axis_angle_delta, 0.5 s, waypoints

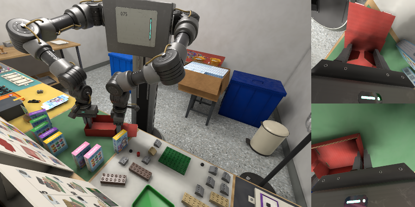R 442 -163 31, 0 0 -100, 23 -97 0, 6. L 405 -3 18, 2 -6 -100, 97 23 0, 64. Base. Camera 935 256 592, -81 -11 -57, -20 98 8

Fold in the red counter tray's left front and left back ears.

right position: 0.0 0.0 -0.1; rotation: -0.03 0.31 0.95 0.1; gripper: 0.6
left position: 0.8 -3.2 0.1; rotation: -0.98 -0.21 0.00 11.2; gripper: 6.4
